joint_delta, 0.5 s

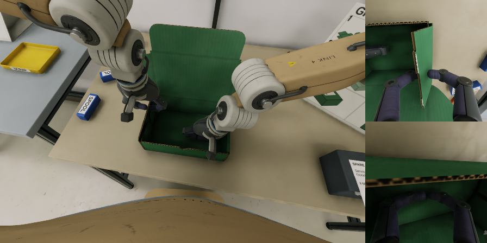R joints 90 9 -112 110 -53 -21 99, 328 -24 805, 16 30 -94, 3 95 31, 2, tips 0 -9 128, 0 10 130. L joints 113 12 -109 116 -70 3 98, 359 120 914, 17 -1 -98, 9 100 1, 1, tips 0 10 129, 0 -7 130. Torso joints 472. Base. Head 4 60. Camera 88 3 1325, 50 3 -87, 7 -100 0

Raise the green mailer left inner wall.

R479515491495531486467509t500491506i500500500 L464744490575587460326499t500496498i500509494 B500500500
